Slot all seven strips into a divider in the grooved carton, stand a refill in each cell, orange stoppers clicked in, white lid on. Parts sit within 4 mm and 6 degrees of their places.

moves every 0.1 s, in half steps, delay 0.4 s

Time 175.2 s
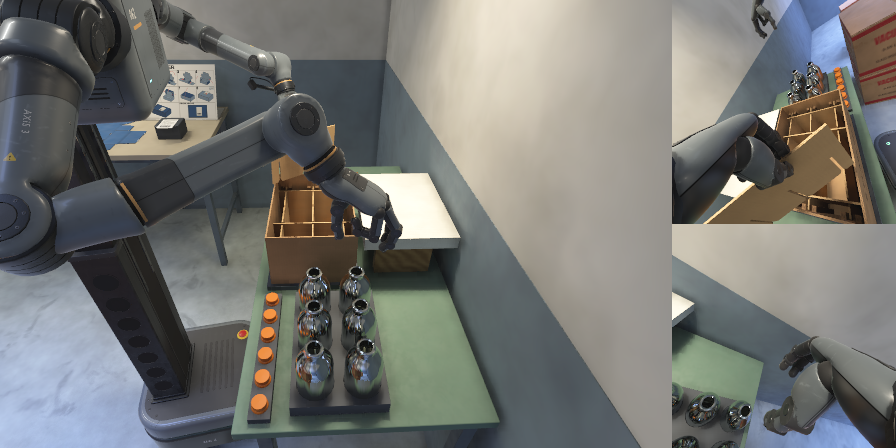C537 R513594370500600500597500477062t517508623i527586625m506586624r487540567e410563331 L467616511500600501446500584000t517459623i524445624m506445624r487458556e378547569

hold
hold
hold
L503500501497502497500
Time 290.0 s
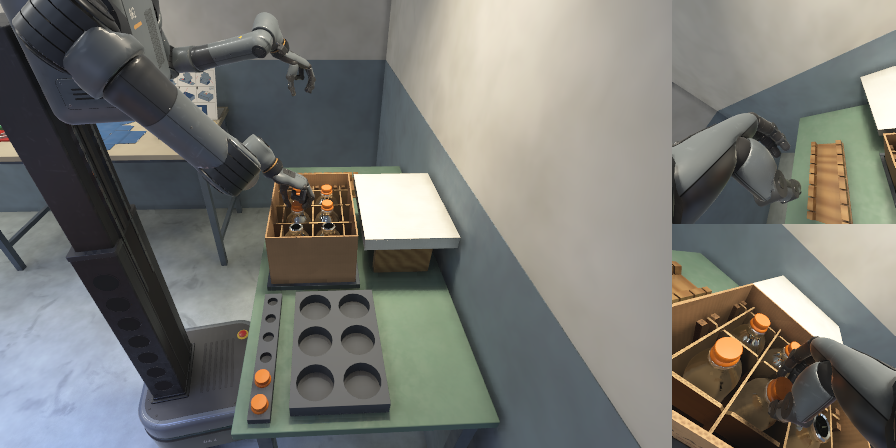C537 R471657485502600498600498506035t517520624i526571625m506571625r486543556e451578399 L470594565500600500421500439044t517484624i526423624m506423625r487460566e362568554

Rr500499504
Rt500501500r500499503
hold
hold
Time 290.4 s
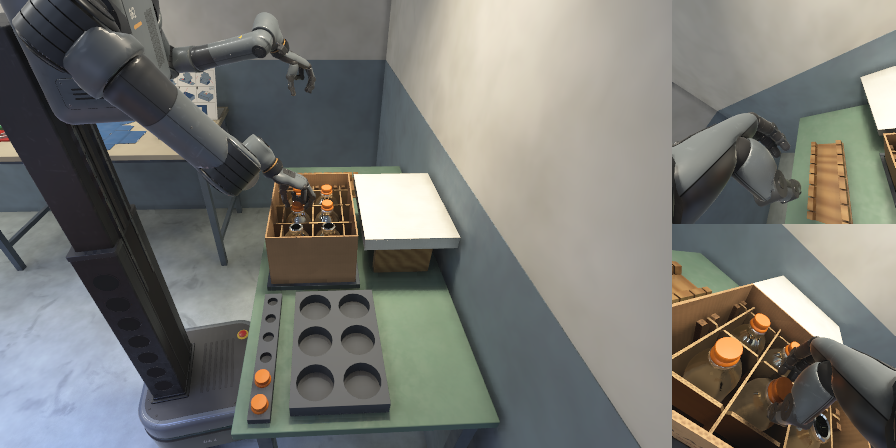C537 R471657485502600498600498506043t517517624i526576625m506576625r487541563e451578399 L470594565500600500421500439044t517484624i526423624m506423625r487460566e362568554

R500478500t500495500i500505500m500505500
R501456496t500493500i501507500m500507500
R500444475503502501500m500506500e521486463
R497444448503506503500e522484437
R494464411501512504500e510488414
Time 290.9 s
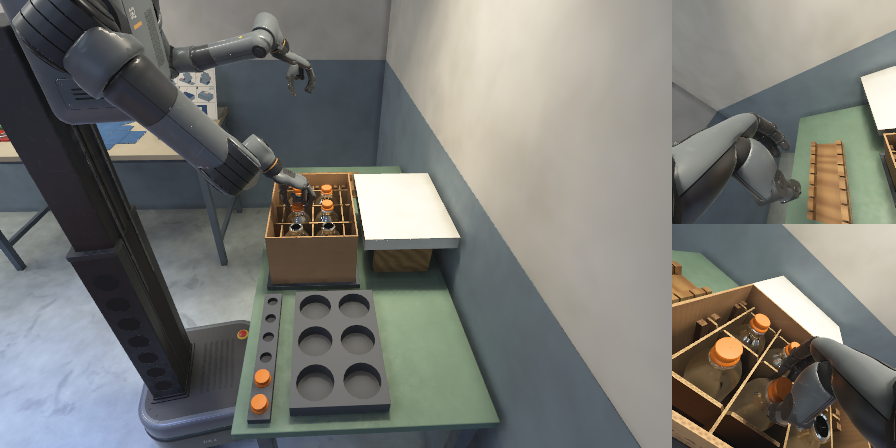C537 R471657485502600498600498506043t517517624i526576625m506576625r487540566e451578399 L470594565500600500421500439044t517484624i526423624m506423625r487460566e362568554

R490488381501514502500e496490398
R488500369500516500500e487484390
R487502367500516500500e481476390
R488506369498516501500e476470394
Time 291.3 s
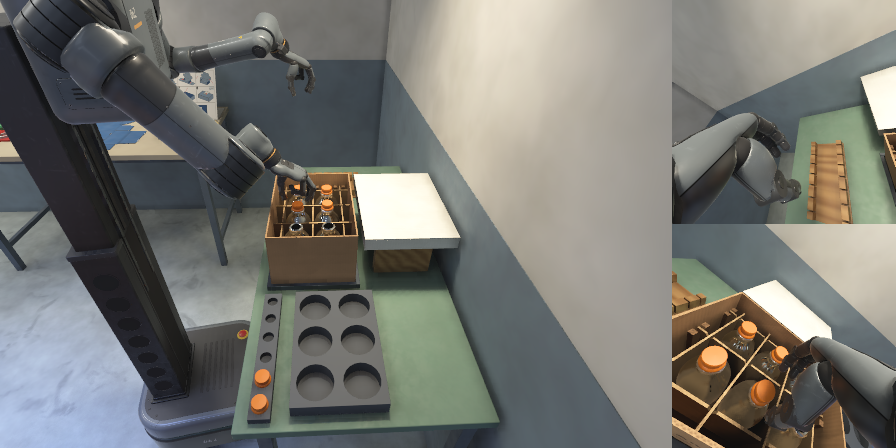C537 R471646480501600500600499504056t517511624i527583625m506583625r487540566e455575391 L470594565500600500421500439044t517484624i526423624m506423625r487460566e362569554

R488510369498516501500e471464400
R488516369498516501500e466458404
R487522373498514501500e464456415
R487530373500514500500e462454422
